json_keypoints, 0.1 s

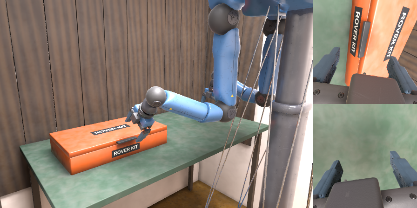R 445 -208 112, 24 0 -97, 97 0 24, 94. L 311 474 151, 66 0 -75, 75 0 66, 94. Base. Camera -462 990 492, 75 -62 -24, -64 -77 1
{"right": {"points": [416.8, -208.7, 228.2, 390.2, -208.5, 98.0, 500.8, -208.5, 125.3]}, "left": {"points": [232.0, 473.8, 241.6, 353.8, 474.0, 188.5, 267.8, 473.9, 113.7]}, "base": [0.0, 0.0, 0.000]}

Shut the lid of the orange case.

{"right": {"points": [416.8, -208.8, 228.2, 390.2, -208.6, 98.0, 500.8, -208.6, 125.3]}, "left": {"points": [231.8, 473.0, 253.3, 351.0, 473.2, 194.6, 261.6, 473.3, 123.8]}, "base": [0.1, 0.0, 0.000]}
